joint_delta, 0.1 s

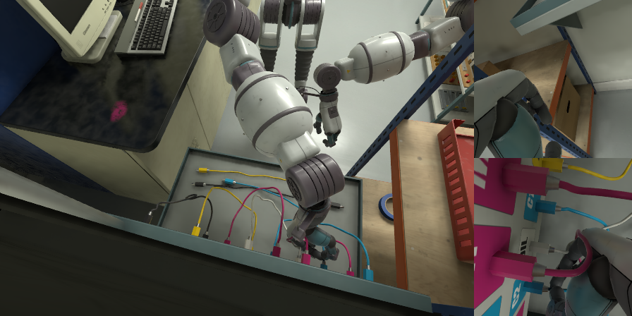R joints 72 -3 -55 38 47 -66 151, 939 134 906, 49 68 -55, -16 -54 -82, 0, tips 23 53 133, 28 70 136, 9 56 78. L joints 43 47 -86 115 2 -85 110, 454 176 701, 0 0 -100, -88 -48 0, 16, tips 24 -32 133, 25 -84 135, 9 -54 93. Torso joints 555. Base. Camera 1015 -30 1539, -45 -14 -88, -15 99 -7

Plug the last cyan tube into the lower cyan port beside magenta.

R507504477500521504503500t503504494i501494493m500499506 L501501501502500499500501t500500500i500500500m500500501 B500500500
